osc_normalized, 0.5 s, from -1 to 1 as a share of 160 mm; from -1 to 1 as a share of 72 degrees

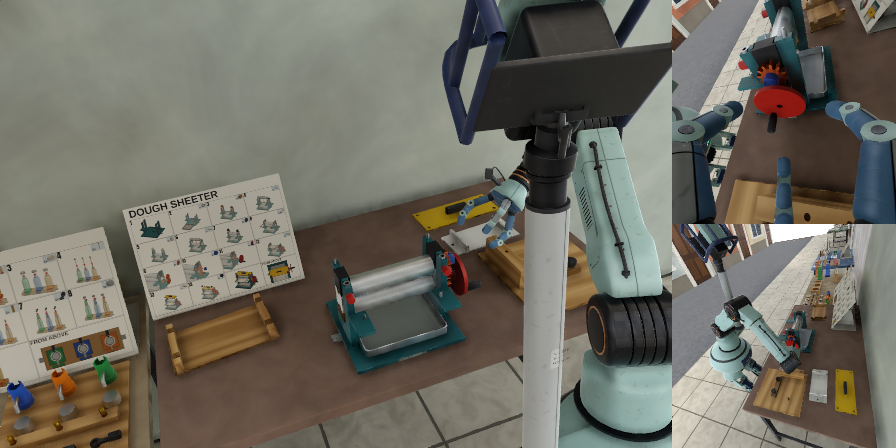R 450 -14 169, -26 81 -53, 71 -21 -67, 96, tips 0 -59 147, 52 30 147, -42 24 147. Base. Camera -491 597 978, 80 -21 -57, -31 -95 -10

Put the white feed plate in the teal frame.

[0.228, -0.086, -0.065, -0.244, 0.124, -0.061, 0.20, 0.000, 0.096, 0.000, -0.096, -0.058, 0.000, 0.102, -0.056, 0.001, 0.000, 0.000, 0.000]
